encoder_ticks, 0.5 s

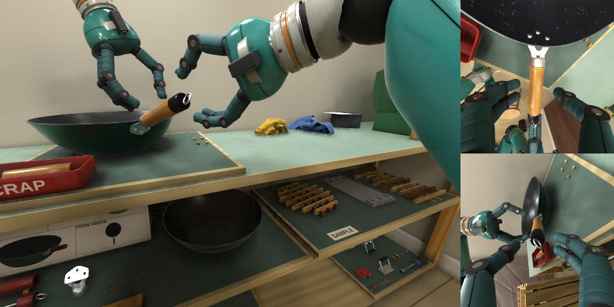R joints 65 -2 -26 110 45 -72 149, 425 236 945, 14 94 -32, 21 -35 -91, 53, tips 0 -36 146, 12 34 147, -12 34 146. L joints 109 117 -79 115 -58 67 12, 440 369 941, 20 -36 -91, 96 -9 25, 52, tips 0 35 145, 12 -35 146, -12 -35 147. Torso joints 374. Base. Camera 177 43 942, 85 44 -30, 46 -89 0
2783,2025,1755,3297,2565,1229,3742,53,0,-36,146,12,34,147,-12,34,146,3283,3377,1145,3359,1390,2814,2180,52,0,35,145,12,-35,146,-12,-35,147,374,0,0,2048

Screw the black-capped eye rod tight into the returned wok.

2760,2083,1820,3420,2630,1142,3773,52,0,-35,145,12,34,147,-12,34,147,3315,3407,1221,3297,1439,2949,2158,52,0,35,145,12,-34,146,-12,-34,147,374,0,0,2048
